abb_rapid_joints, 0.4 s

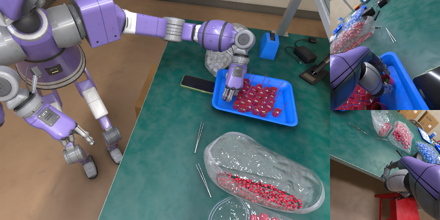R joints 104 36 -59 143 66 -100 60, 369 -33 908, -9 -5 -99, 81 57 -10, 0, tips 33 78 95, 29 110 122, 5 40 64, -10 38 59. L joints 34 65 23 68 93 -89 -73, 410 561 786, 0 0 -100, -70 72 0, 21, tips 15 -27 124, 23 -63 125, 6 -63 125, -10 -43 55. Torso joints 306. Camera 777 36 1453, -51 32 -80, 52 85 1
T_ROB_R: MoveAbsJ [103.5,36.1,-59.0,143.0,65.6,-99.9,59.6], vmax, fine, tool0;
T_ROB_R: g_MoveTo 0.0;
T_ROB_R: Set_thumb [33.2,77.9,94.6];
T_ROB_R: Set_index [28.9,110.3,121.7];
T_ROB_R: Set_middle [5.1,40.1,63.6];
T_ROB_R: Set_ring [-9.8,37.7,58.5];
T_ROB_L: MoveAbsJ [34.0,64.9,23.0,67.6,93.4,-89.3,-73.1], vmax, fine, tool0;
T_ROB_L: g_MoveTo 20.9;
T_ROB_L: Set_thumb [15.1,-26.8,124.2];
T_ROB_L: Set_index [23.4,-62.8,125.1];
T_ROB_L: Set_middle [5.9,-62.5,125.0];
T_ROB_L: Set_ring [-9.9,-43.1,55.5];
Set_torso [306.0];

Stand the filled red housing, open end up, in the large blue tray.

T_ROB_R: Set_thumb [33.2,77.8,94.6];
T_ROB_R: Set_index [28.8,110.3,121.7];
T_ROB_L: MoveAbsJ [34.1,64.3,22.5,67.2,93.0,-88.8,-73.8], vmax, fine, tool0;
T_ROB_L: g_MoveTo 6.0;
T_ROB_L: Set_thumb [15.7,-43.0,120.0];
T_ROB_L: Set_index [22.2,-56.1,123.0];
T_ROB_L: Set_middle [5.8,-54.0,121.3];
T_ROB_L: Set_ring [-9.9,-42.6,55.7];
